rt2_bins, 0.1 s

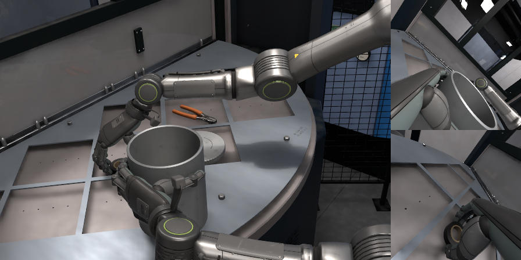R 852 -446 18, 1 -5 -100, 98 20 -1, 57, tips 18 18 148, 25 92 149, 5 94 149, -15 89 145, -32 93 130. L 720 -181 188, -40 -90 -18, -91 41 0, 114, tips 18 25 139, 24 -145 135, 4 -144 136, -15 -142 134, -34 -135 114. Camera 690 589 758, -5 -85 -53, -99 9 -6

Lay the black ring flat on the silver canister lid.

0 128 128 128 128 128 128 166 128 129 127 128 126 127 128 127 128 128 128 128 128 128 128 128 128 128 128 128 128 0 128 128 128 128 128 128 128 128 128 128 128 128 128 128 128
